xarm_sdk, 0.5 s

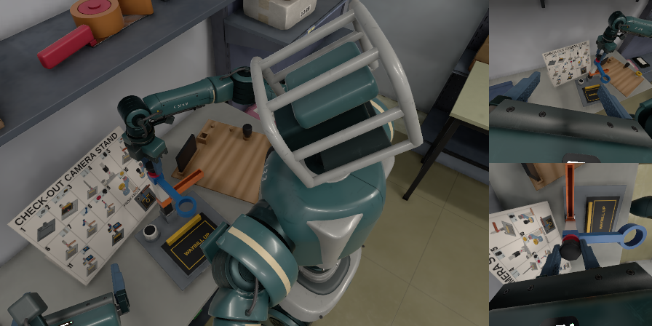R 472 110 300, 1 1 -100, -99 -11 -1, 36. L 209 432 538, 80 -34 -50, -46 -88 -14, 110. Base. Camera -97 400 1039, 39 -49 -78, -79 -62 -1
right.set_servo_cartesian([472.4, 110.0, 300.2, -179.2, 0.6, -83.9])
right.set_gripper_position(275)
left.set_servo_cartesian([209.3, 432.0, 537.7, -164.4, -58.9, -40.8])
left.set_gripper_position(850)
base.move(0.0, 0.0, 0.0)

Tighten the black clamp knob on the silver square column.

right.set_servo_cartesian([472.4, 109.8, 300.3, -179.2, 0.5, -81.9])
right.set_gripper_position(360)
base.move(-0.1, -0.1, 0.0)
